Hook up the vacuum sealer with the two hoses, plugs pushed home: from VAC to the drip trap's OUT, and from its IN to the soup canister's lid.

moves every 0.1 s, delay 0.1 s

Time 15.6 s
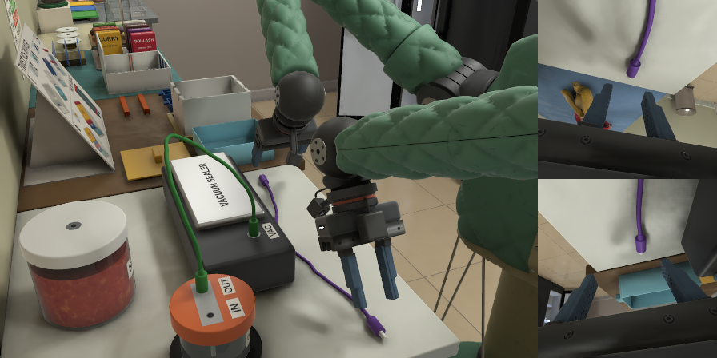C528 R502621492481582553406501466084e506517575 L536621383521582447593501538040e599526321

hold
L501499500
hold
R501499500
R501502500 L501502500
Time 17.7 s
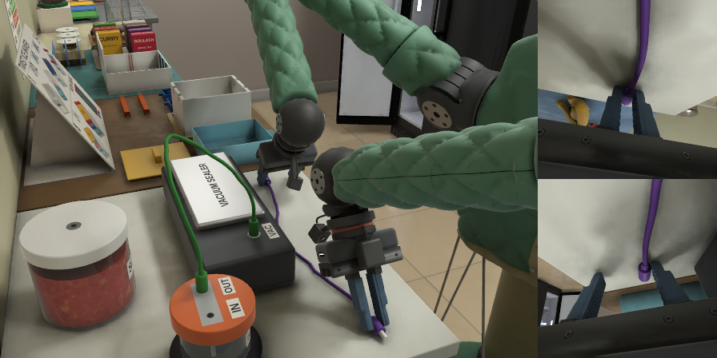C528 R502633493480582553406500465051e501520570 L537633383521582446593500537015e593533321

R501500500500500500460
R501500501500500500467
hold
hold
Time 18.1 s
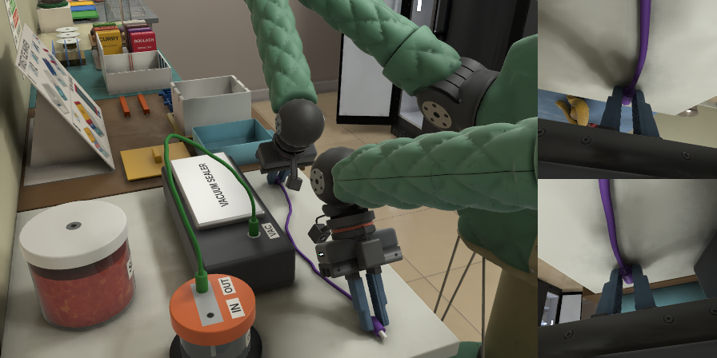C528 R502633493480582553406500465015e501520570 L537633383521582447593500537014e593533321

hold
R501495501 L501496499
R501489500 L501492499
R499477498499500500500e506497507 L501486500501499501500e504494502
R496466494498500500500e510495511 L501482501502499502500
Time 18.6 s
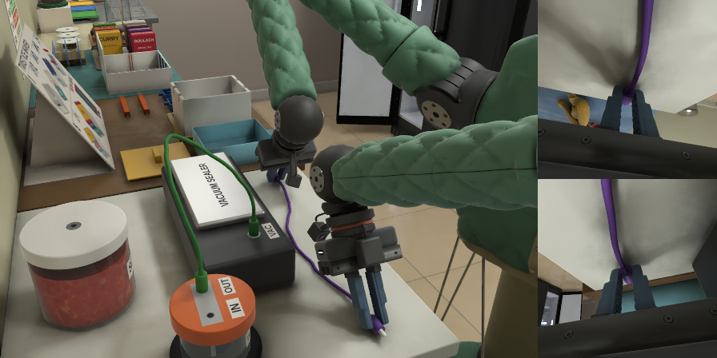C528 R502630493481582553406500465015e502520571 L536631383521582447593500537015e594532321

R489457489496501500500e512494512 L500477502503499504500
R482453482495502499500e510493507 L499475503505500505500
R473454474492503499500 L496473503507499506500
R467460469489503498500 L495474503510498508500
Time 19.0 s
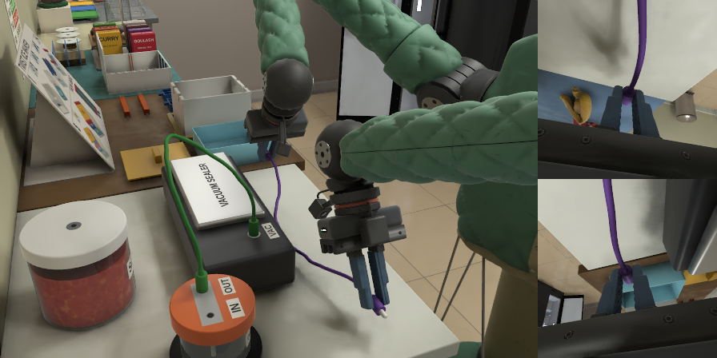C528 R496613488482586548406499467015e507517577 L536622384517586451593503538015e599528320

R463466465486504498500 L493474502512498510500
R462471462484505498500 L492473503513498512500
R462475459482505498500 L490472502515498513500
R464479459480506497500e486512493 L489471501517498514500
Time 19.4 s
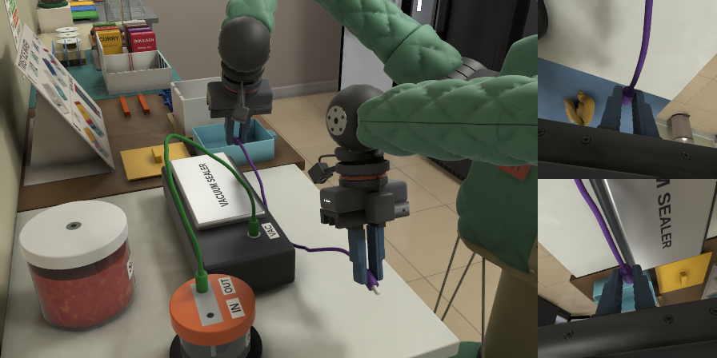C528 R481600473488594531404497473015e508517577 L532612385505594467590510542015e609528313

R467480459477507497500e486516497 L486470497520498516500
R472481460476507497500e487518500 L483470495521497516500
R478481461476507497500 L479470492522497516500
R483481461476508497500 L476471489522496515500e527528476
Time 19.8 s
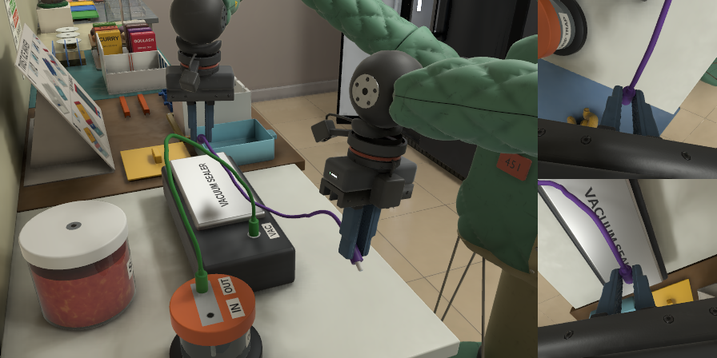C528 R467592456495600501401495484015e504522577 L526600384485599494586516549015e624534302

R483483460476509498500 L472476485522495515500e522530479
R481484458476509499500 L469479484521494514500
R476488454476509500500 L467485483521493513500
R471493452477509500500 L466490483520493512500
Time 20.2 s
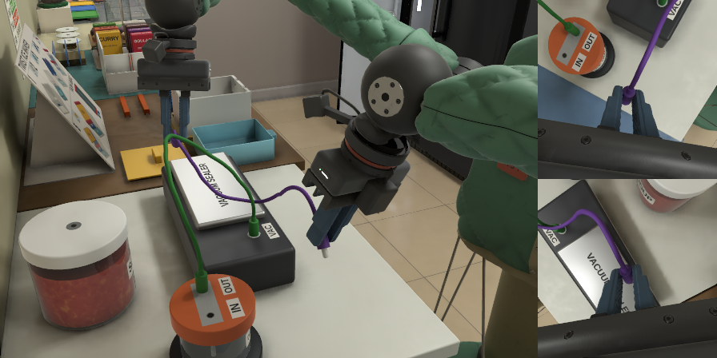C528 R459586440496595470400495498015e501527577 L513590378465591521579517560014e634545293

R467498450478509501500e480511477 L465495483519492511500
R464500451480509502500e479511475 L465500485518492510500
R463501453479509502500e479512473 L463503485517491510500
R464501456479508502500e480513475 L464506485516491509500
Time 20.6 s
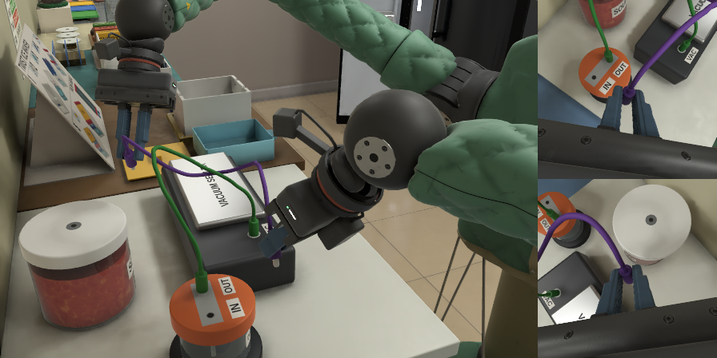C528 R444585419490582444401496512015e495530570 L498589371449577539569510572014e636558289

R469500462480507503500e482514478 L466507487514491508500
R472499468482507503500e483514479 L468508487512492507500
R480499476486505502500 L475507489509494506500
R484499481488504501500 L480505491507496505500
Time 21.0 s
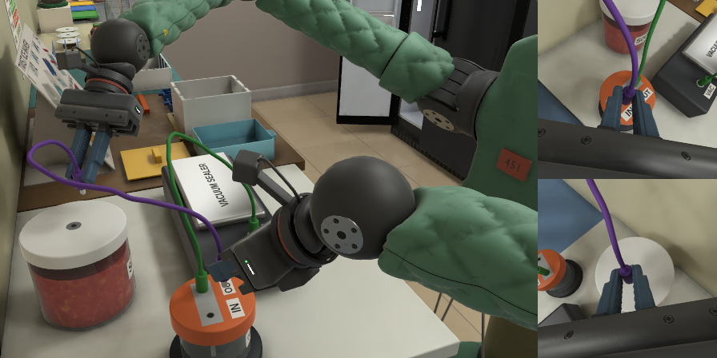C528 R431585405482565426403498523015e489534563 L484593365437563545560502580014e633568287

R490499486492503501500 L487503494505498504500
R494499491495502500500 L493501497503499503500
L498499499
R501499499499500500500
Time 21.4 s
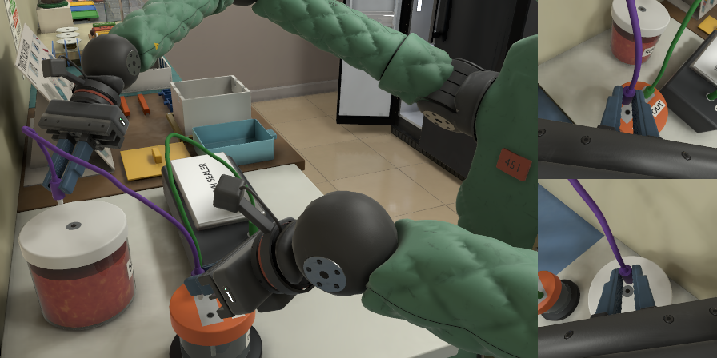C528 R426585400479557421403500526015e487536560 L479595363433557547557500582014e631573287

R502499500
hold
hold
hold
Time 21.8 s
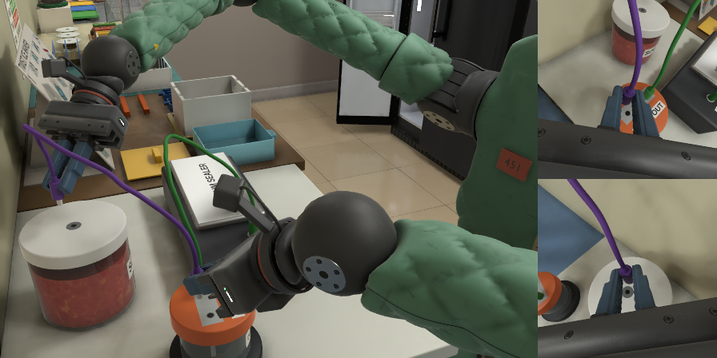C528 R426585400479557421403500526015e486537560 L478595363433557547557500582014e631573287

hold
R503498500
hold
hold
hold
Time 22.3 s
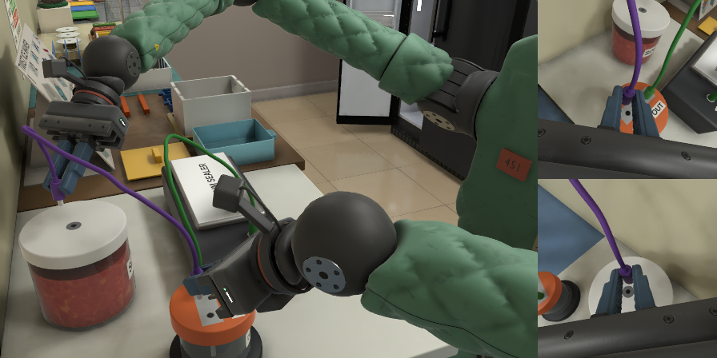C528 R427586400479557421403500526015e487537560 L478595363433557547557500582014e631573287

R503501499 L503501501
R505505499 L504505503
R507510500 L506510504e498505500
R509513500501500499500 L507514505
R508514500 L507514505
